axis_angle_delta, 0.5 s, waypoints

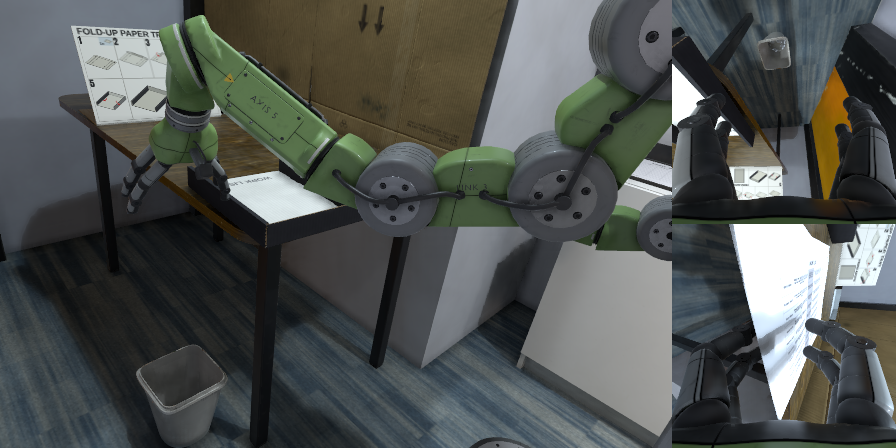R 598 -90 748, 90 8 -43, 42 4 90, 47, tips 18 -31 146, 18 32 147, -18 31 147, -18 -31 147. L 598 461 868, 40 -4 -91, 8 100 0, 126, tips 18 74 147, 18 -74 147, -18 -74 147, -18 74 147. Base. Camera -80 716 1182, 67 -60 -44, -62 -78 12

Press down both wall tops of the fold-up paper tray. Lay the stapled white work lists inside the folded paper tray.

right position: 0.0 0.0 0.2; rotation: -0.03 0.99 -0.11 0.1; gripper: 2.9; thumb: 0.0 1.0 0.0; index: 0.0 -0.9 0.0; middle: 0.0 -0.9 0.0; ring: 0.0 0.9 0.0
left position: 0.0 0.0 0.0; gripper: 12.6; thumb: 0.0 -0.1 0.0; index: 0.0 0.0 0.0; middle: 0.0 0.0 0.1; ring: 0.0 0.0 0.0
base: 0.0 0.0 0.0
